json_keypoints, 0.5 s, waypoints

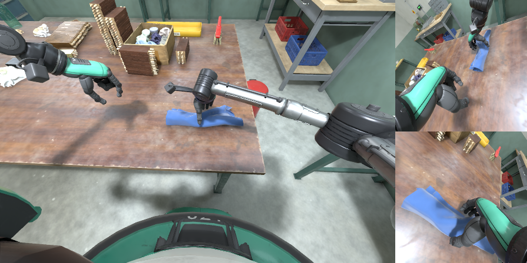R 509 22 55, -15 0 -99, 99 0 -15, 74, tips 15 3 125, 21 91 125, 4 92 125, -12 92 122, -28 93 108. L 444 304 194, -1 0 -100, -70 72 0, 20, tips 15 -22 124, 16 -72 125, 6 -43 74, -10 -41 66, -21 -39 60. Base. Head 4 52. Camera 110 5 527, 55 4 -83, 6 -100 -1
{"right": {"points": [526.8, 22.4, 173.5, 462.5, 22.4, 61.9, 555.0, 22.3, 47.8], "thumb": [15.0, 2.7, 124.6], "index": [20.7, 90.9, 125.3], "middle": [4.3, 91.6, 125.2], "ring": [-12.2, 92.0, 121.7], "little": [-27.6, 93.1, 107.8]}, "left": {"points": [444.8, 304.1, 313.7, 429.6, 318.1, 193.8, 457.8, 289.0, 193.6], "thumb": [14.6, -22.1, 123.8], "index": [15.6, -71.7, 125.2], "middle": [6.0, -43.5, 74.1], "ring": [-9.9, -40.6, 66.0], "little": [-21.4, -39.1, 59.7]}, "base": [0.0, 0.0, 0.000], "head": [0.064, 0.903]}

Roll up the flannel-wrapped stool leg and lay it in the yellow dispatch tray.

{"right": {"points": [526.8, 21.9, 139.4, 462.4, 22.1, 27.7, 555.6, 22.0, 13.7], "thumb": [15.1, 2.8, 124.6], "index": [20.7, 91.1, 125.3], "middle": [4.3, 91.7, 125.2], "ring": [-12.2, 91.3, 121.7], "little": [-27.6, 93.2, 108.0]}, "left": {"points": [444.7, 304.1, 313.7, 429.6, 318.1, 193.8, 457.7, 289.1, 193.6], "thumb": [14.6, -22.2, 123.9], "index": [15.2, -71.2, 125.1], "middle": [5.9, -43.6, 74.1], "ring": [-9.9, -40.7, 66.2], "little": [-20.7, -39.4, 58.9]}, "base": [0.0, -0.1, 0.000]}
